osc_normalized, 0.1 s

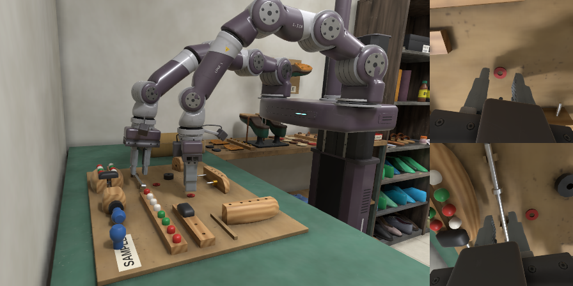R 632 -56 57, 11 0 -99, -99 0 -11, 22. L 523 73 45, 0 0 -100, -25 -97 0, 36. Base. Camera 778 733 298, -43 -88 -19, -90 44 3

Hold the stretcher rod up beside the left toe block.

[0.000, 0.000, 0.000, 0.000, 0.000, 0.000, 0.54, 0.000, 0.000, 0.000, 0.000, 0.000, 0.000, 0.23, 0.000, 0.000, 0.000]
